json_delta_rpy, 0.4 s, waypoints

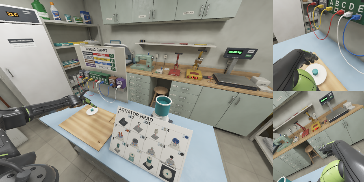R 441 -364 471, 40 83 -38, 90 -44 -4, 96, tips 15 -12 123, 21 106 124, 4 106 125, -13 107 122, -28 104 102. L 486 619 155, 54 -18 -82, -31 -95 0, 96, tips 15 12 123, 21 -105 124, 4 -107 125, -12 -107 121, -28 -102 104. Base. Camera 102 37 647, 77 35 -53, 41 -91 0

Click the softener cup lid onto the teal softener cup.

{"right": {"position": {"x": 0.3, "y": 0.4, "z": 0.0}}, "left": {"position": {"x": -12.7, "y": 82.1, "z": -93.2}, "rotation": {"roll": -0.3, "pitch": -0.6, "yaw": 9.0}, "thumb": {"thumb_x": 0.0, "thumb_y": -0.2, "thumb_z": -0.3}, "index": {"index_x": 0.0, "index_y": -0.4, "index_z": 0.7}, "middle": {"middle_x": 0.0, "middle_y": -0.2, "middle_z": 0.0}, "little": {"little_x": -0.8, "little_y": -2.9, "little_z": -1.9}}}
